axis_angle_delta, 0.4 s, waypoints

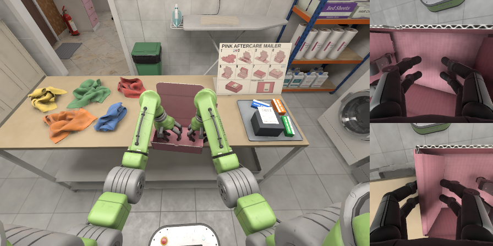R 529 -99 854, 1 3 -100, 15 99 3, 35, tips 19 -26 146, 18 25 146, -18 25 146, -18 -26 146. L 547 31 845, -4 -30 -95, 16 94 -30, 39, tips 18 27 146, 18 -28 147, -18 -28 147, -18 27 147. Base. Head -3 52. Camera 106 -5 1506, 62 -3 -78, -6 -100 0

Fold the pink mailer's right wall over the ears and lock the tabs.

right position: 0.2 -0.9 -0.1; rotation: -0.99 0.14 -0.02 1.5; gripper: 0.0; thumb: 0.0 3.7 -1.7; index: 0.0 -4.5 -2.2; middle: 0.0 -4.4 -2.1; ring: 0.0 4.9 -2.7
left position: -0.1 0.0 -0.8; rotation: -0.73 0.65 -0.20 0.7; gripper: 4.8; thumb: 0.0 0.9 0.2; index: 0.0 -0.1 0.0; middle: 0.0 0.0 0.0; ring: 0.0 0.2 0.1
base: 0.0 0.0 0.0
